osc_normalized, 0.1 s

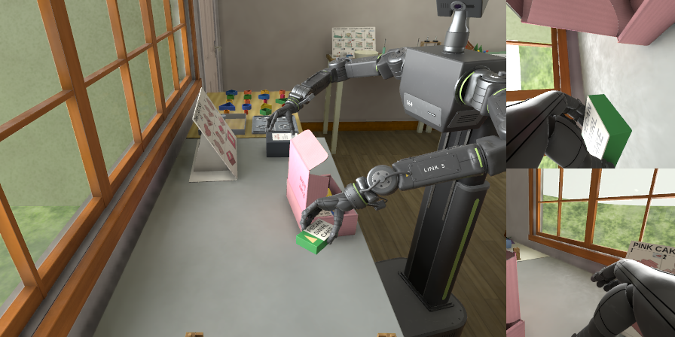R 553 -199 197, 21 64 -74, 95 6 31, 81, tips 13 -10 103, 17 89 104, 3 89 105, -11 91 103, -24 88 86. L 634 346 150, 56 37 -74, -55 84 0, 56, tips 13 -3 105, 18 -72 106, 3 -72 105, -10 -66 102, -23 -68 92. Base. Camera 939 977 706, -20 -86 -48, -97 24 -2

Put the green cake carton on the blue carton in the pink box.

[0.001, -0.003, -0.001, 0.000, 0.000, 0.000, -1.00, 0.000, 0.000, 0.000, 0.000, 0.000, 0.000, 0.000, 0.000, 0.000, 0.000, 0.000, 0.000, 0.000, 0.000, 0.000, 0.001, -0.002, -0.001, 0.000, 0.000, 0.000, -0.02, 0.000, 0.000, 0.000, 0.000, 0.000, 0.000, 0.000, 0.000, 0.000, 0.000, 0.000, 0.000, 0.000, 0.000, 0.000, -0.070, -0.097, 0.031]
